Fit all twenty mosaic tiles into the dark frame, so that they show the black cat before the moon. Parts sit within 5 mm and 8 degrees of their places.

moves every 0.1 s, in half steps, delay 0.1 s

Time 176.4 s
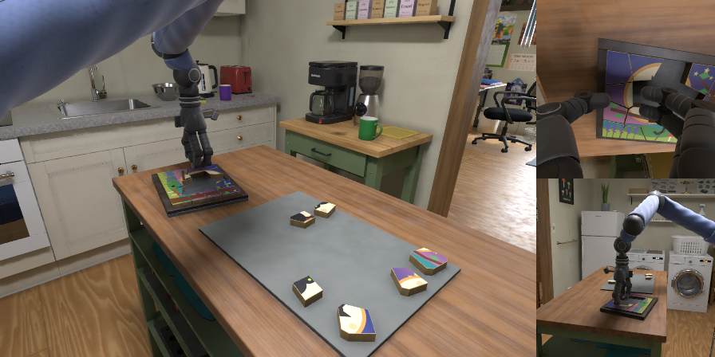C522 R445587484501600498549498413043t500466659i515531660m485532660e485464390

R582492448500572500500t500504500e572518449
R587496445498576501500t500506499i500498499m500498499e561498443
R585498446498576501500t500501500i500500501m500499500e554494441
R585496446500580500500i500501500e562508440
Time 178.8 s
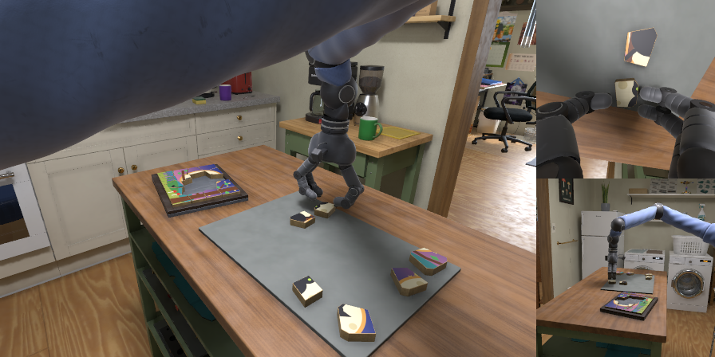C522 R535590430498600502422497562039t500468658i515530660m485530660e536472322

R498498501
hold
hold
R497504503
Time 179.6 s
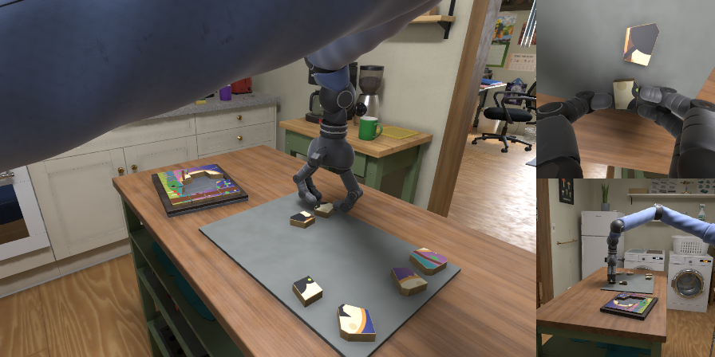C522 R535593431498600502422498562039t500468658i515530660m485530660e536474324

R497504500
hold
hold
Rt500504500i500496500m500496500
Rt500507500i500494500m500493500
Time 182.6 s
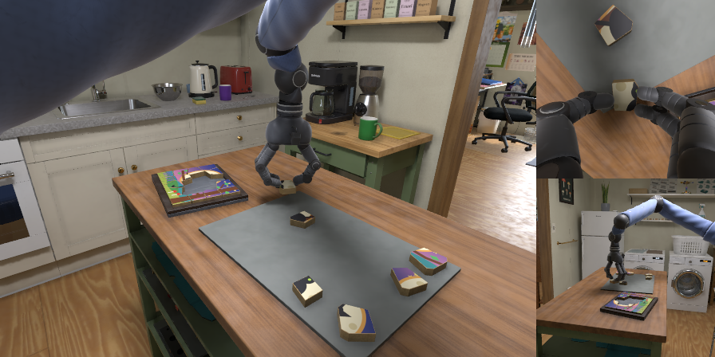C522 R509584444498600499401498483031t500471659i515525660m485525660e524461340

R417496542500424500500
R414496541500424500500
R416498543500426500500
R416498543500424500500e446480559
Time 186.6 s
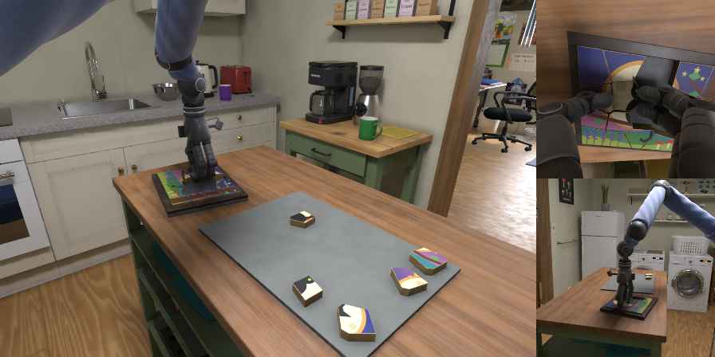C522 R448592477501600498552498415037t500469658i515529660m485528661e477449386

hold
R497498500
R497492500
R499484498t500497501i500501500m500501500
R506476492t500499500i500502500m500502500
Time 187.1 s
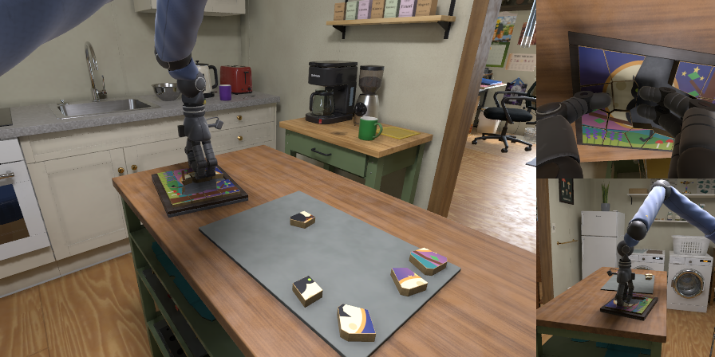C522 R448592478501600498552498415040t500466659i515529661m485529661e477449386

R517470483499498498500t500501500
R535470467499496498500t500502499m500501499
R556474452500494500500
R576486435500492500500e548476439
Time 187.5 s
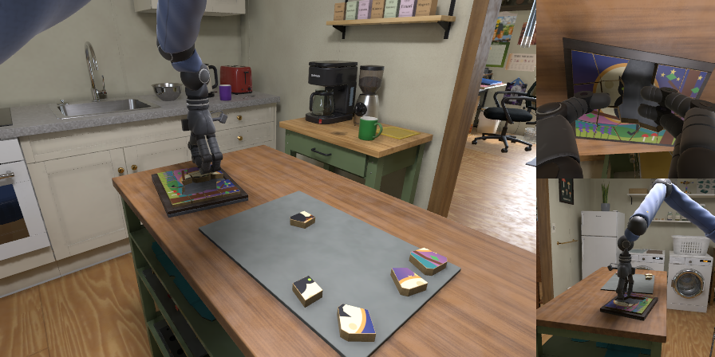C522 R454586472502600498554497416042t500466659i515531661m485531660e479445381

R590492424500490500500t500501500e552476432
R594494420500488500500e556480426
R596496418500488500500e554484428
R598498417499490498500e551488428
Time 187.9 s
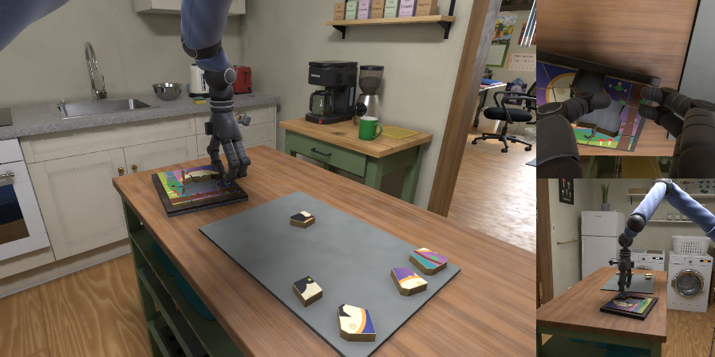C522 R477585454501600499562498421041t500468658i515531661m485531660e494438361

R596498418499490498500e547490429
R594500420497490500500e543492430
R593498421499490498500e540492429
R593500421499490498500e538494431
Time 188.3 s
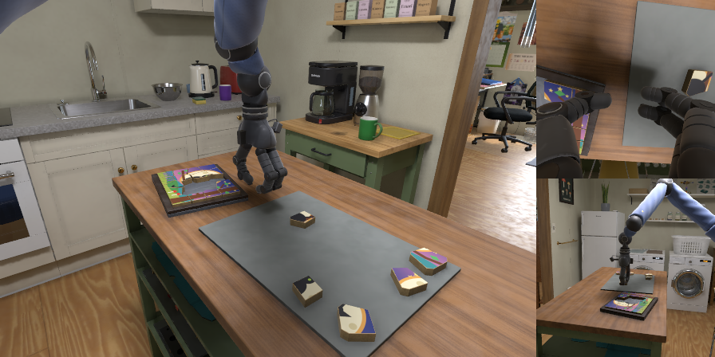C522 R496585438501600498567498426041t500468658i515531661m485531660e501435348

R591502422499490498500
R579506433499490498500e551522433
R564508446499492498500e565544437
R543510464e560552454
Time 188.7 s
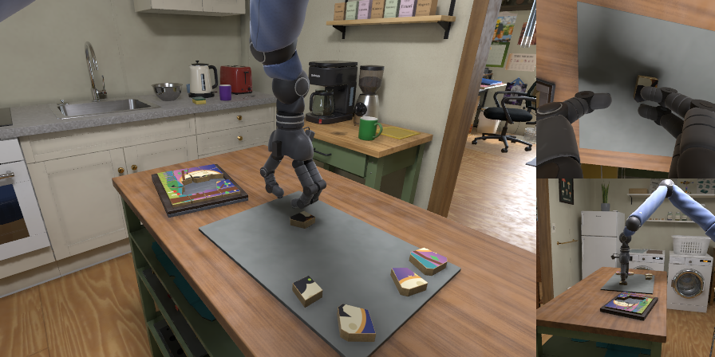C522 R516587421502600499573498431041t500468658i515531661m485531660e514438328

R524510479499498498500e546548471
R506510492e531538487
R497508497e523530496
R497502500e520528499
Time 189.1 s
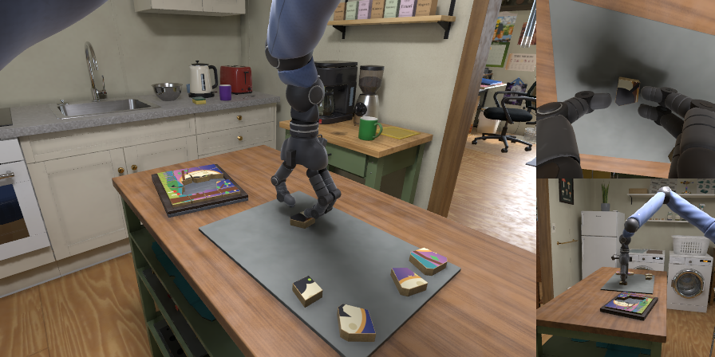C522 R520589418502600499573498432041t500468658i515531661m485531660e521445323

R498502501e519526497
hold
hold
hold
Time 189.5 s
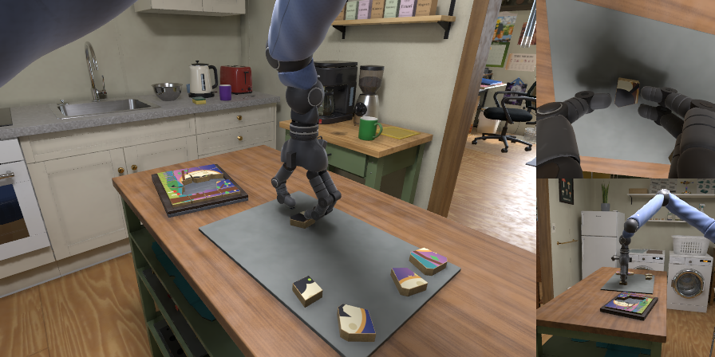C522 R520590418502600498573497432041t500468658i515531661m485531660e524449322

hold
hold
R499504496e513520497
R500512494e520530493
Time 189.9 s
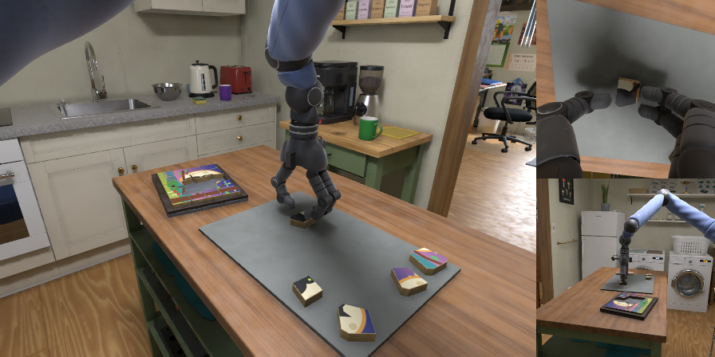C522 R520590418502600498573497432041t500468658i515531661m485531660e524449323

R500516494e522534495
R499512498e519532497
R497506500e519530497
R497502500e516528497
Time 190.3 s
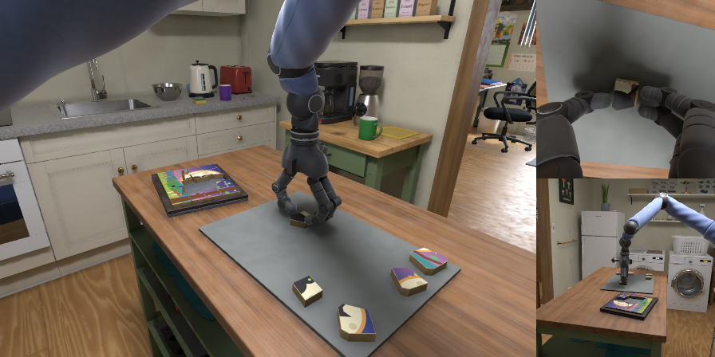C522 R520594417502600498573497432041t500468658i515531661m485531660e528456321

hold
hold
hold
Rt500509500i500491499m500492500
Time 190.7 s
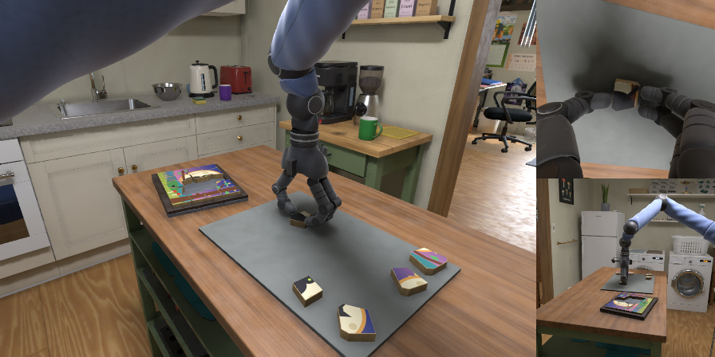C522 R520594417502600498573497432041t500468658i515531661m485531660e529457320

Rt500502500i500498499m500499500
Rt500503499i500497499m500498499
Rt500499500m500499500
Rt500501499i500497499m500497499
Rt500502499i500496499m500496499
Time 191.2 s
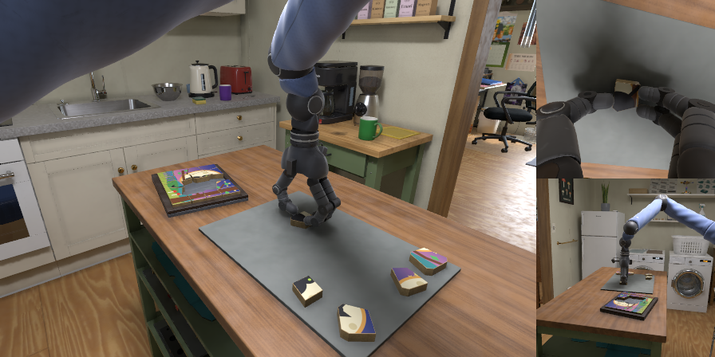C522 R520594417502600498573497432033t500471658i515527660m485528660e529457320

Rt500504498i500496499m500496499
Ri500496499m500496499e512518498
R497494500t500505498e516526494
R497490500e515524493
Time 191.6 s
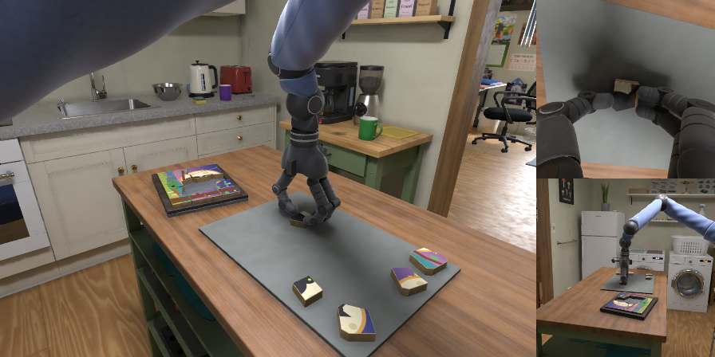C522 R520594417502600498573497432033t500471658i515526660m485527660e531460320

R498488501e509516495
hold
R496496501
hold
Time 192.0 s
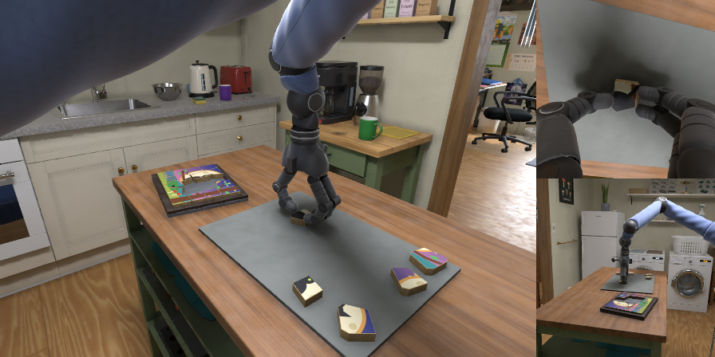C522 R520592417502600498573497432033t500471659i515526660m485527660e532461319

hold
R488478505500508500500t500504498
R476460512500516500500t500503499i500497499m500497499
R455458525500528500500
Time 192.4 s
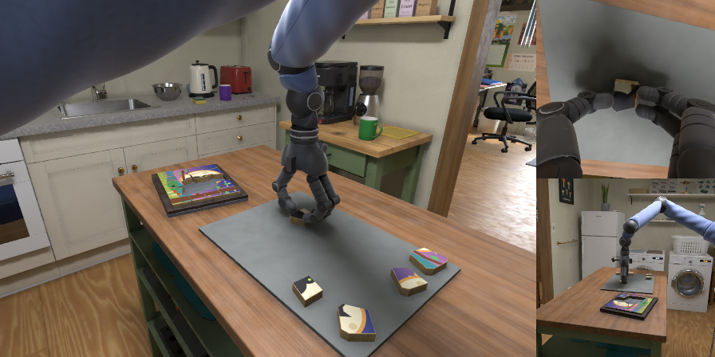C522 R519591417502600498572497430033t500471659i515526660m485527660e531460319

R437466538500544500500t500502499
R419480550498560501500i500498500m500498500
R405492558498570501500e483514572
R396498562500576500500e479518581
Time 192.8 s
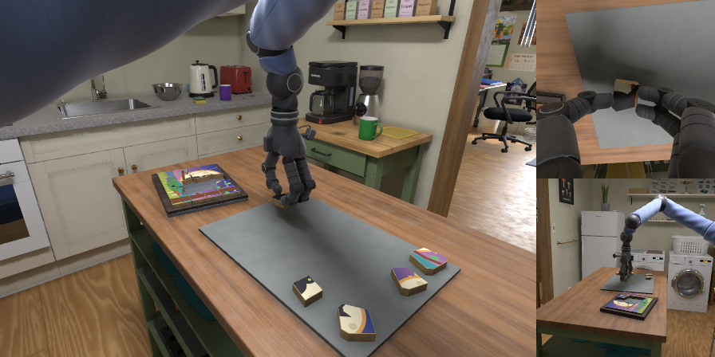C522 R507584425501600498546497411033t500471659i515526660m485526660e529459327

R396496562500576500500e478522579
R394496561501576502500e478530579
R396498563501576502500e475530579
R396498563501576502500e469530581
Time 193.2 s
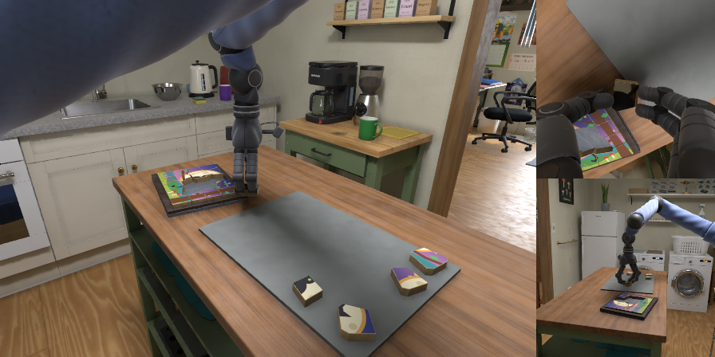C522 R485584439500600497491497400033t500471659i515526660m485526660e523463345

R394498564500576500500e465532582
R394500564500576500500e462534582
R397502561501576502500e458528578
R411502552501566502500e451500563
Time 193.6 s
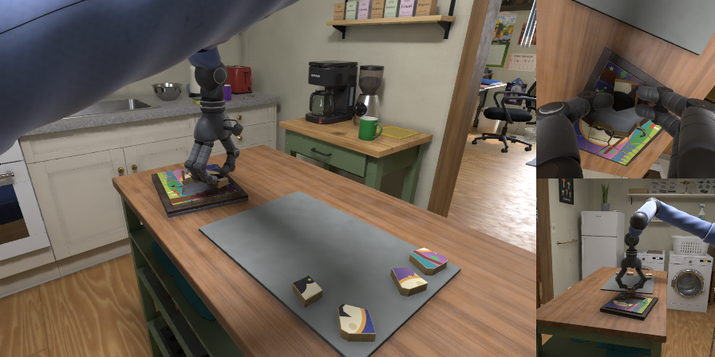C522 R462584453499600497438497421033t500471659i515526660m485526660e515469363

R430504538501550502500e448476547
R451502526500534500500e459476532
R472504516500520500500e476488518
R488506508501510502500e492500506
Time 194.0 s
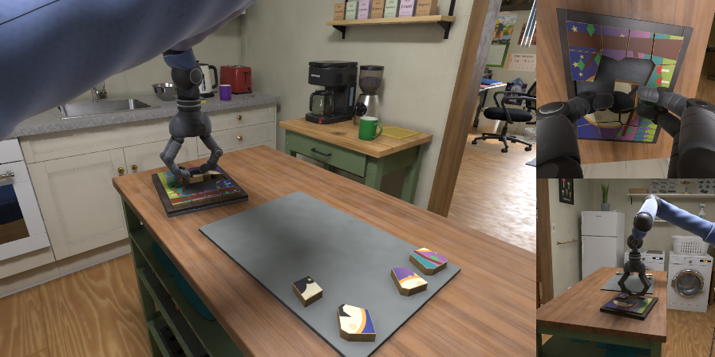C522 R447585462498600498413497452033t500471659i515526660m485526660e503466375

R496508501
R497504500
R497502500
hold
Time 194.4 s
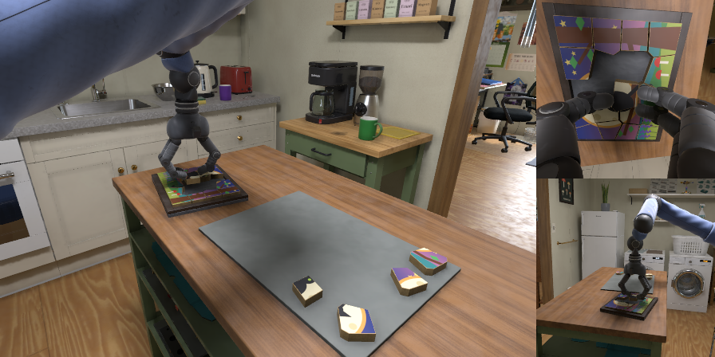C522 R445587463497600498410497456033t500471659i515526660m485526660e502466376

hold
hold
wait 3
R493500504
R490500506502502499500
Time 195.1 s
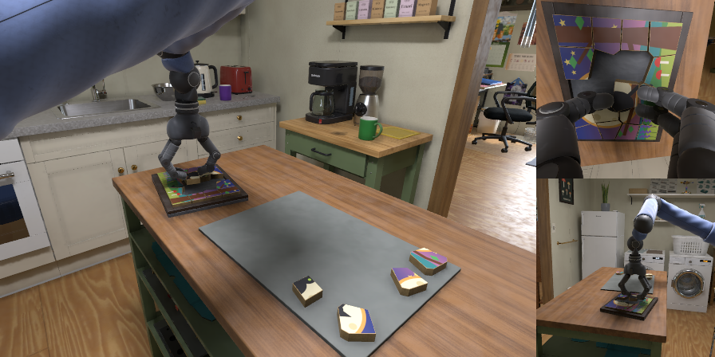C522 R445587463497600499411497456033t500471659i515526660m485526660e503466376

R491502505
R497506503
R498510501
R497510500
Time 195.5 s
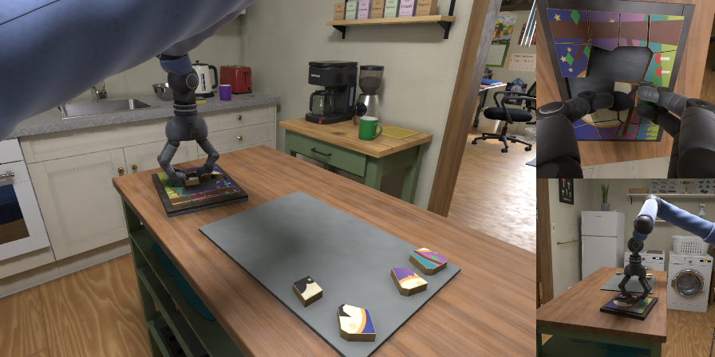C522 R444589464498600499410497456033t500471659i515526660m485526660e502467377

R497508500
R497508500
R494508502
R491506508
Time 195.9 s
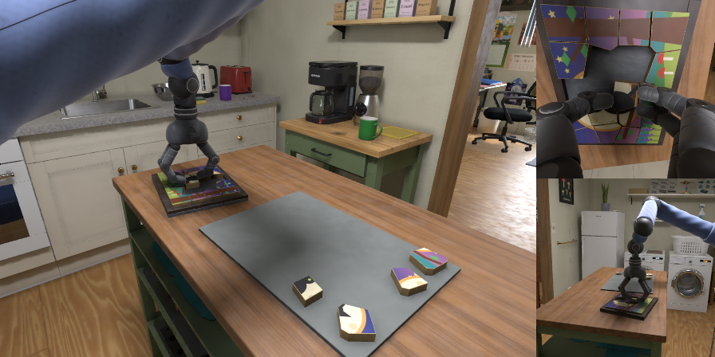C522 R444591464498600499410497456033t500471659i515526660m485526660e502468377

R492506506
R496506501t500501500m500499499
Ri500499500
R497498500t500499500i500501500m500501500
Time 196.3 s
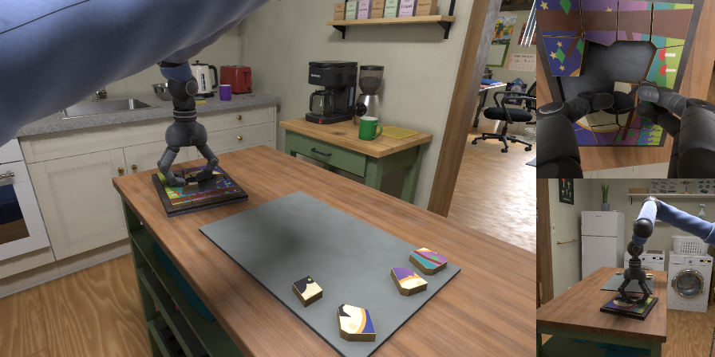C522 R443593465498600499410497456033t500471659i515526660m485526660e502470379

Rt500498499i500503500m500503500
Rt500496500i500504500m500504501
Rt500498500i500504500m500504500
Rt500499500m500502500
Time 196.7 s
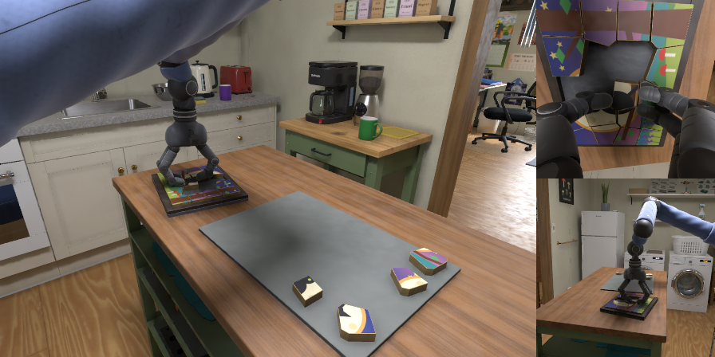C522 R443592465498600499410497456038t500468659i515529660m485529660e502470379

hold
hold
R497492500
R499484498t500497500i500504500m500504500
R508474494500504500500t500495503i500506503m500506503
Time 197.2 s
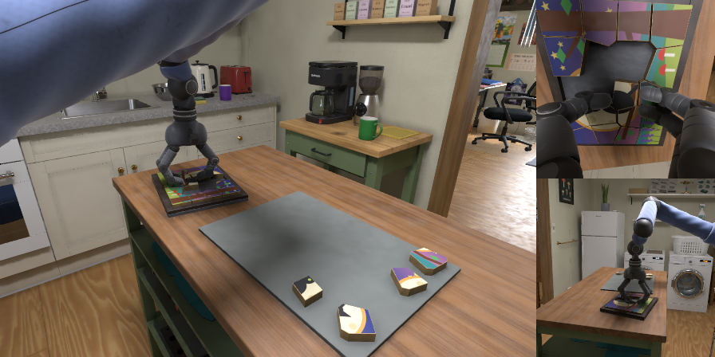C522 R443592465498600499410498456040t500467658i515530660m485531660e502469379

R521470485500508500500
R542472472500514500500i500503502m500503502e527484461
R564476458500522500500m500501500
R588484443500530500500
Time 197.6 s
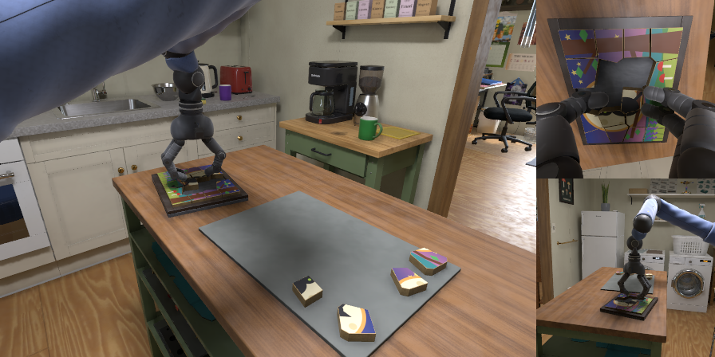C522 R450586460498600500407498464051t500463661i515536663m485536663e505466373

R605494432498536501500
R611498427497538500500e568510408
R609498428499538498500e560508407
R609496431499540498500e556508402
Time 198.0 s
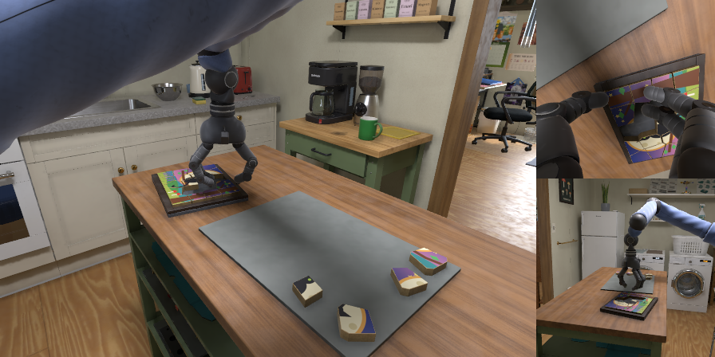C522 R474585445497600500401497490051t500463661i515536663m485536663e520467354

R611498427499540498500e542492401
R612496428499538498500e531478403
R612496428500538500500e530490406
R609498428500538500500e533508409
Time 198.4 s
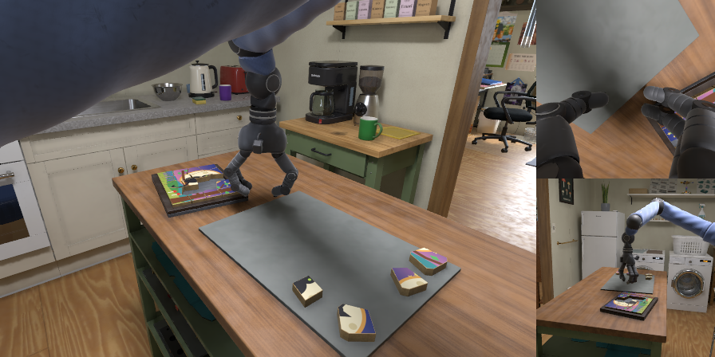C522 R499585430497600501402497520051t500463661i515536663m485536663e530465332

R612498428499540498500e533518406
R612498428499540498500e529520410
R611496429499538498500e524520414
R612496428499538498500e521520419
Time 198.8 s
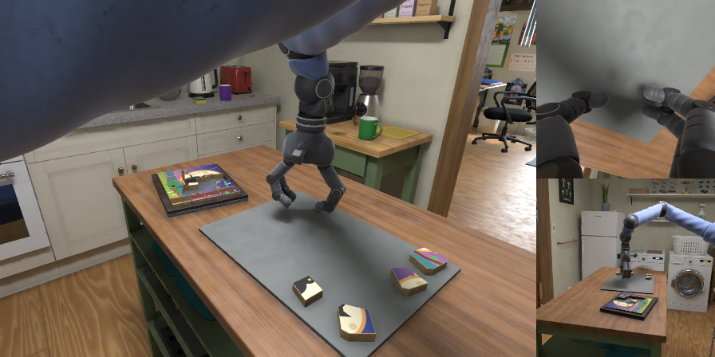C522 R524585414497600502412497548051t500463661i515536663m485536663e537467310

R611498427499540498500e516520423
R609498428499538498500e513520429
R609498428499538498500e512524434
R611500429499540498500e509520440
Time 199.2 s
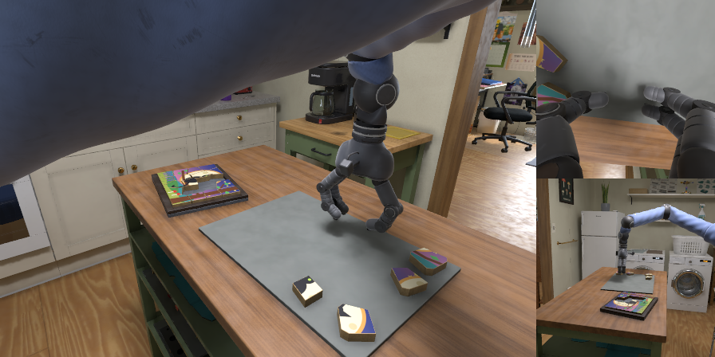C522 R549585398497600502430497571051t500463661i515536663m485536663e540471292

R609504431499538498500e508522448
R596504440499532498500e506522458
R574506451499526498500e505520472
R547510468500518497500e504514486
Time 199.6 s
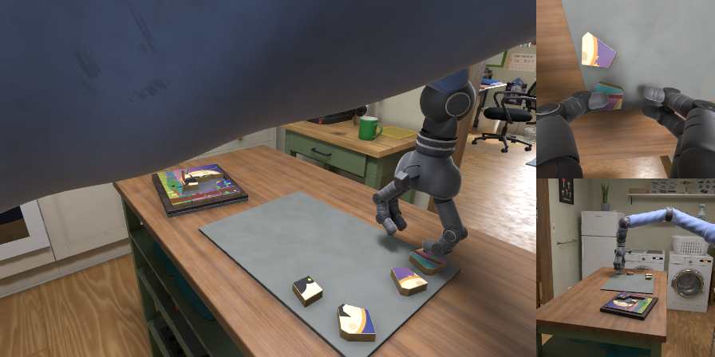C522 R571586383497600502451497587051t500463661i515536663m485536663e542475280

R527508482500510497500e505514493
R510506494499504498500
R502506499499502498500
R497504500
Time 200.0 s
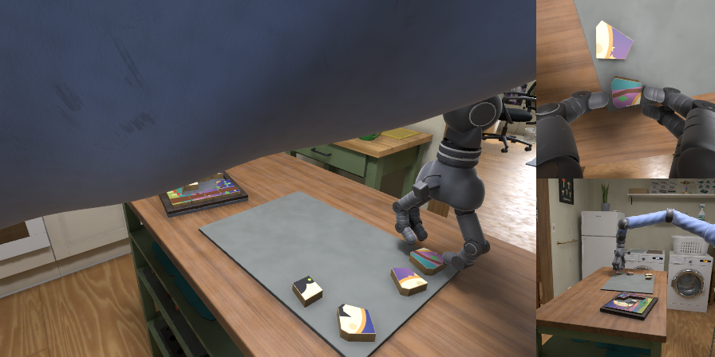C522 R577589380498600502458497590051t500463661i515536663m485536663e542478277

R497502500
hold
hold
hold
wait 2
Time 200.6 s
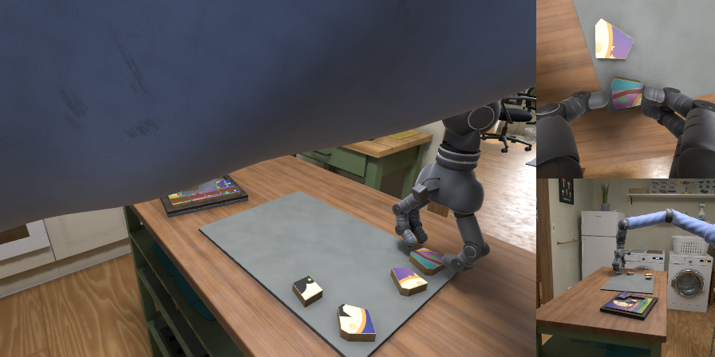C522 R577590380499600502458497591051t500463661i515536663m485536663e542478277

R496494501
hold
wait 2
R498504501
R500512506
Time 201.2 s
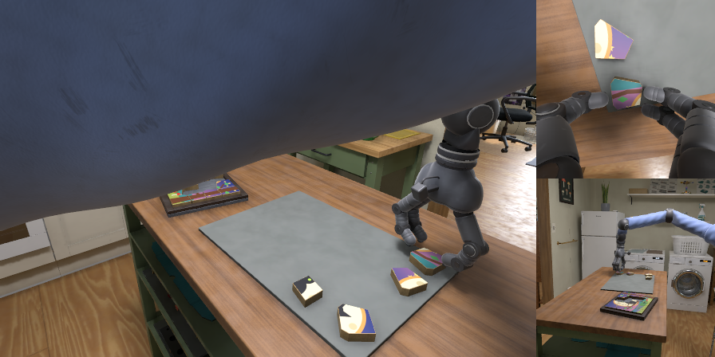C522 R577590380499600502458497591051t500463661i515536663m485536663e542478277

R498514504
R497510503
R497506500
R497502500
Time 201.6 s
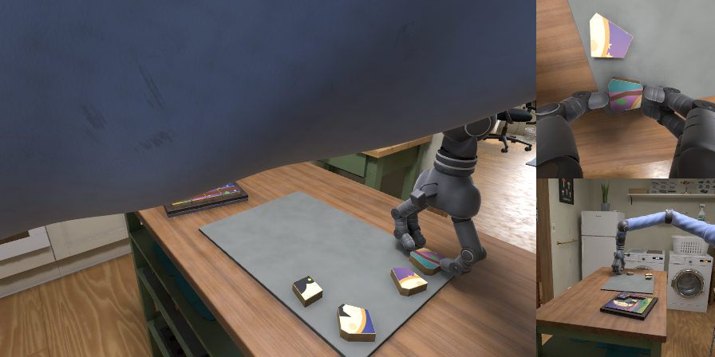C522 R577593381498600502458497591051t500463661i515536663m485536663e543480278

hold
Rt500505497i500496497m500496497
Ri500495497m500495497
Rm500495498
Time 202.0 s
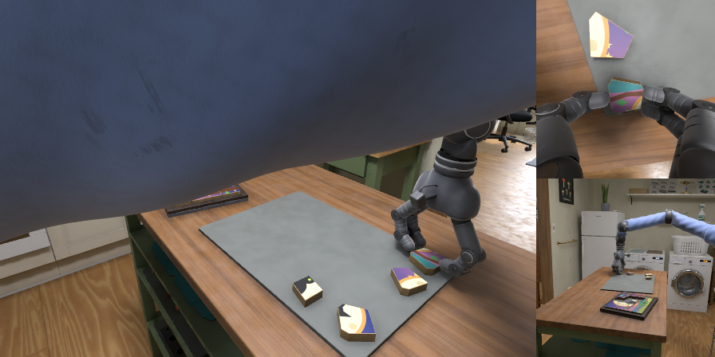C522 R577594381499600502458497591047t500465660i515534661m485534661e543480278

Ri500496499m500495499
Rt500498501i500498499m500499499
Rt500501500i500497499m500498499
Rt500504500i500497499m500497499
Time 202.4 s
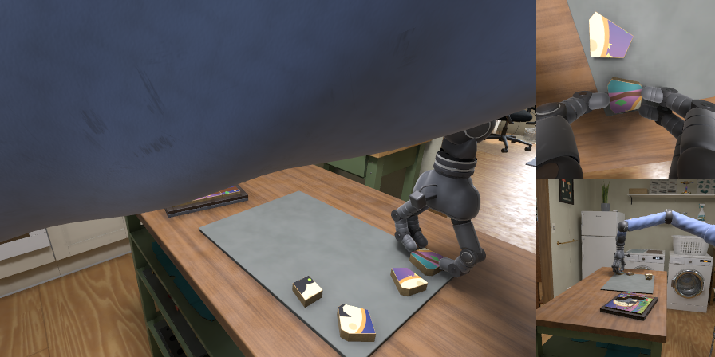C522 R577593381499600502458497591045t500464660i515532660m485532660e543480278

R497498500t500505499
Rt500505498i500496499m500496499
hold
R497496500
R497490500
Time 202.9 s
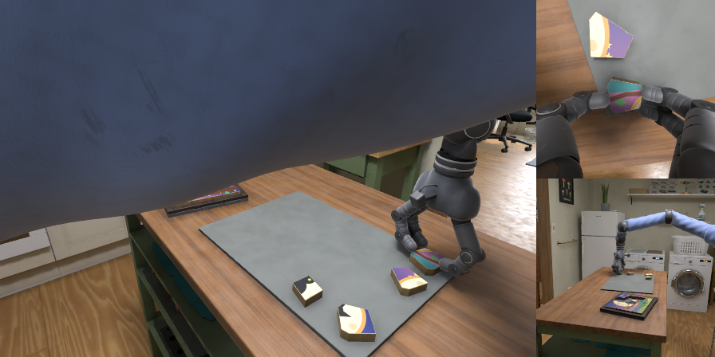C522 R577594380499600502458498591044t500465660i515532660m485532660e543480278

R497486500
hold
hold
hold
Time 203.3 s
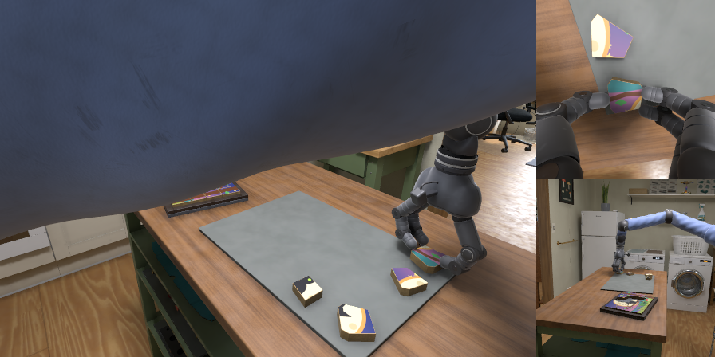C522 R577592380499600502458497591044t500465660i515532660m485532660e543480278

R487478506
R473460515t500504498i500497499m500497499
R453456525e493478514
R432466534e494480521
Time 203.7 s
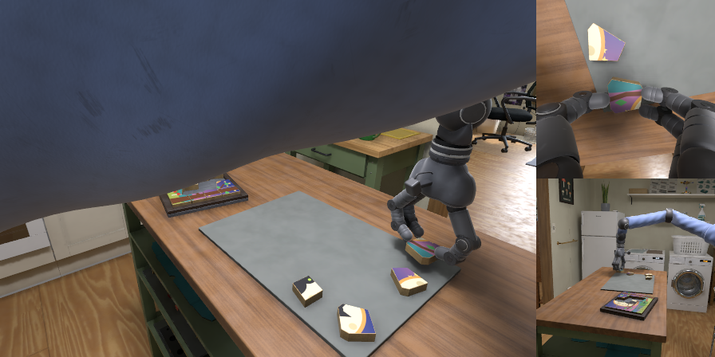C522 R574587383499600502458497591044t500465660i515532660m485532660e542478278

R410480548e497488531
R396492557500502500500e500494540
R387496562t500503498i500498499e499496548
R387496562e491478557
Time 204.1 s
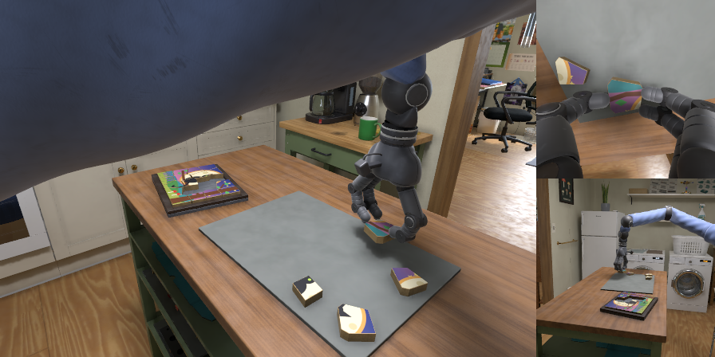C522 R551584395500600502459498591045t500465659i515532660m485532660e541473287

R386496560e483464564
R384496562501502502500e485474565
R387496559e490492566
R386498560e490496572
